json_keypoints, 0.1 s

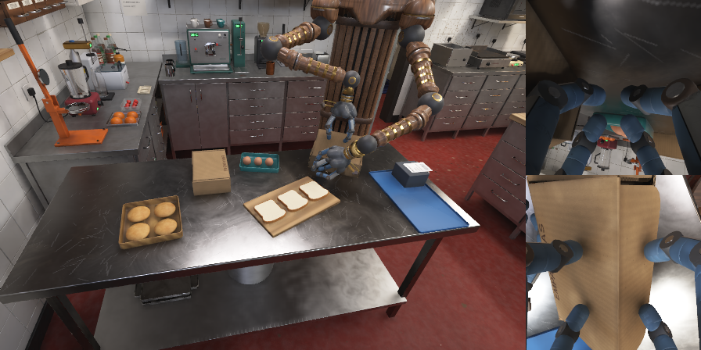R 541 -12 1028, 18 -1 -98, -69 71 -13, 94, tips 0 -57 179, 57 0 179, 1 57 179, -56 0 179. L 725 -71 922, -16 -67 -73, 64 49 -59, 30, tips 0 25 179, 25 0 179, 0 -24 179, -25 0 179. Base. Camera 1923 11 1723, -77 -24 -59, -32 95 4
{"right": {"points": [519.6, -11.2, 1146.1, 580.8, -52.8, 1035.7, 502.2, 28.8, 1020.6], "thumb": [0.0, -56.7, 178.9], "index": [56.7, -0.1, 178.8], "middle": [1.0, 57.2, 179.1], "ring": [-56.1, 0.3, 178.5]}, "left": {"points": [744.7, 9.6, 1009.4, 741.3, -58.5, 907.5, 709.5, -82.9, 937.0], "thumb": [0.0, 25.0, 178.8], "index": [24.9, -0.2, 179.1], "middle": [0.1, -24.4, 179.0], "ring": [-25.1, 0.0, 179.0]}, "base": [0.0, 0.0, 0.000]}

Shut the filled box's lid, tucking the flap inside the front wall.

{"right": {"points": [525.9, -10.8, 1129.0, 591.0, -52.2, 1021.2, 514.1, 28.3, 1002.8], "thumb": [0.0, -56.6, 178.9], "index": [57.1, 0.0, 178.8], "middle": [0.1, 55.9, 179.6], "ring": [-57.0, 0.3, 178.6]}, "left": {"points": [745.0, 9.6, 1009.3, 741.5, -58.4, 907.4, 709.8, -82.8, 936.9], "thumb": [0.0, 25.1, 178.7], "index": [24.8, -0.2, 179.1], "middle": [0.0, -24.8, 179.1], "ring": [-25.0, 0.0, 179.0]}, "base": [0.0, -0.1, 0.000]}
